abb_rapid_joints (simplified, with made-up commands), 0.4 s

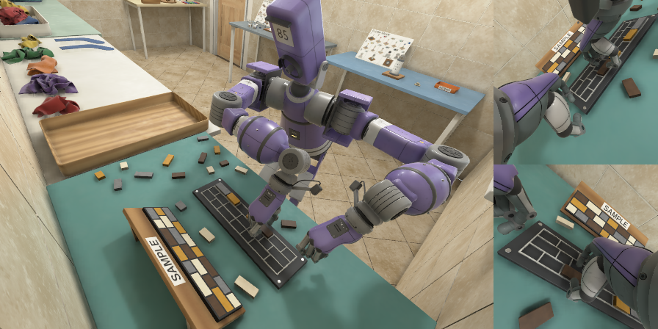R joints 131 -6 -95 76 -113 90 -82, 550 142 23, -10 3 -99, 96 -27 -11, 15, tips 17 25 107, 18 68 108, 6 43 74, -10 41 66. L joints 136 71 -97 99 103 -56 -14, 553 289 54, 0 0 -100, -77 64 0, 15, tips 17 -26 106, 17 -68 108, 6 -43 74, -10 -40 66. Torso joints 296. Base. Camera 954 277 605, -67 -37 -64, -55 83 10
T_ROB_R: MoveAbsJ [131.0,-6.2,-94.8,75.5,-113.1,90.4,-82.2], v10, fine, tool0;
T_ROB_R: g_MoveTo 15.5;
T_ROB_R: Set_thumb [16.8,25.3,106.8];
T_ROB_R: Set_index [17.6,68.2,108.1];
T_ROB_R: Set_middle [6.3,43.4,74.1];
T_ROB_R: Set_ring [-10.2,40.6,65.7];
T_ROB_L: MoveAbsJ [135.6,71.1,-97.1,99.4,102.6,-56.3,-14.2], v10, fine, tool0;
T_ROB_L: g_MoveTo 15.2;
T_ROB_L: Set_thumb [17.5,-25.6,106.3];
T_ROB_L: Set_index [17.1,-68.2,107.7];
T_ROB_L: Set_middle [6.3,-43.4,74.0];
T_ROB_L: Set_ring [-10.1,-40.4,65.7];
Set_torso [295.8];
Set_base [0.0,0.0,0.0];

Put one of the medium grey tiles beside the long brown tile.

T_ROB_R: MoveAbsJ [133.4,3.1,-93.9,83.7,-112.5,90.3,-85.3], v150, fine, tool0;
T_ROB_R: Set_index [17.6,68.3,108.0];
T_ROB_R: Set_middle [6.3,43.4,74.2];
T_ROB_R: Set_ring [-10.2,40.6,65.8];
T_ROB_L: MoveAbsJ [135.8,69.6,-97.6,105.4,102.4,-55.3,-13.0], v150, fine, tool0;
T_ROB_L: g_MoveTo 15.4;
T_ROB_L: Set_thumb [17.4,-25.6,106.3];
T_ROB_L: Set_index [16.9,-68.2,107.6];
T_ROB_L: Set_middle [6.3,-43.7,73.3];
T_ROB_L: Set_ring [-10.1,-40.6,65.4];
Set_torso [298.2];
Set_base [-0.1,0.1,0.0];
